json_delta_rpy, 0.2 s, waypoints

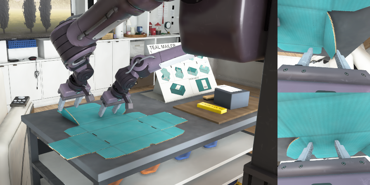R 661 -45 18, 58 0 -81, -1 100 0, 60. L 710 111 62, 58 -1 -82, -1 100 -2, 60. Base. Camera -388 679 462, 73 -62 -27, -64 -77 2

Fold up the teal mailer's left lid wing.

{"right": {"position": {"x": -1.2, "y": 0.6, "z": -5.8}, "rotation": {"roll": 0.0, "pitch": 0.5, "yaw": 0.3}, "grip": 0.91}, "left": {"position": {"x": 0.8, "y": -0.8, "z": -0.4}, "rotation": {"roll": -0.1, "pitch": 0.1, "yaw": -0.1}, "grip": 0.18}, "base": {"forward": 0.0, "left": 0.0, "turn_left": -0.1}}
